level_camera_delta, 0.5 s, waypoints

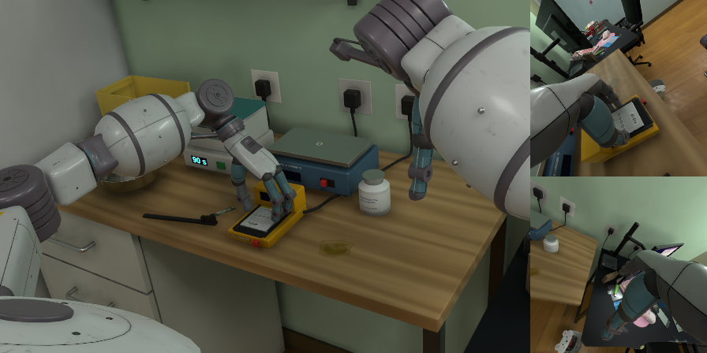R 201 410 738, 0 100 0, 78 0 63, 119, tips 21 -14 152, 30 130 154, 6 130 155. L -95 682 1139, -1 100 0, -82 -1 57, 57, tips 21 -19 153, 30 -98 155, 6 -96 154. Camera 734, -6 47 88, 99 13 0

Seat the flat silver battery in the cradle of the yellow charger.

R500500500 L501464500500500500499t500500500i500502500m500500500
